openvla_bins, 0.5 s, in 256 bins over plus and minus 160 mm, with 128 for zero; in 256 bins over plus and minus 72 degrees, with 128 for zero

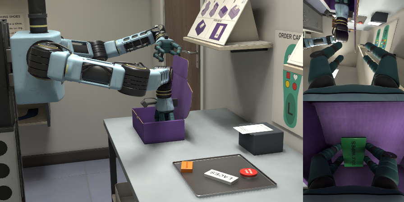R 52 114 1620, 3 97 24, -23 -22 95, 51, tips 19 -33 131, 19 34 131, -19 34 131, -19 -33 131. L 77 -190 1739, 19 55 -82, 97 2 23, 52, tips 19 34 131, 19 -34 131, -19 -34 131, -19 34 131. Base. Camera 1326, -3 -97 -24

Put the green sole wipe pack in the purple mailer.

128 128 128 128 128 128 144 128 120 128 128 135 128 128 135 128 128 119 128 128 128 128 128 128 128 119 128 128 128 128 128 128 128 128 128 128 128 128 128 128 128
